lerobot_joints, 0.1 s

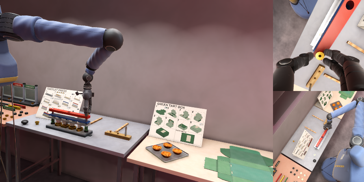R joints 76 86 -104 127 -68 -18 111, 430 -524 981, 0 0 -100, 96 29 0, 28, tips 0 -26 176, 15 25 177, -15 25 178. Torso joints 927. Base. Camera -900 -1172 1419, 96 20 -17, 22 -97 7
{"j1.pos": 75.7, "j2.pos": 85.7, "j3.pos": -103.6, "j4.pos": 127.2, "j5.pos": -67.9, "j6.pos": -17.6, "j7.pos": 111.1, "grip.pos": 18, "thumb_x.pos": 0.0, "thumb_y.pos": -25.9, "thumb_z.pos": 176.3, "index_x.pos": 15.2, "index_y.pos": 24.9, "index_z.pos": 177.3, "middle_x.pos": -15.2, "middle_y.pos": 24.6, "middle_z.pos": 177.8, "t1.pos": 926.7, "forward.pos": 0.0, "left.pos": 0.0, "turn_left.pos": 0.0}

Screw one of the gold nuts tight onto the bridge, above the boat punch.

{"j1.pos": 74.5, "j2.pos": 85.8, "j3.pos": -102.4, "j4.pos": 127.0, "j5.pos": -68.0, "j6.pos": -17.5, "j7.pos": 87.3, "grip.pos": 19, "thumb_x.pos": 0.0, "thumb_y.pos": -26.1, "thumb_z.pos": 176.2, "index_x.pos": 15.2, "index_y.pos": 25.6, "index_z.pos": 177.2, "middle_x.pos": -15.2, "middle_y.pos": 24.8, "middle_z.pos": 177.7, "t1.pos": 926.5, "forward.pos": 0.0, "left.pos": 0.0, "turn_left.pos": 0.0}
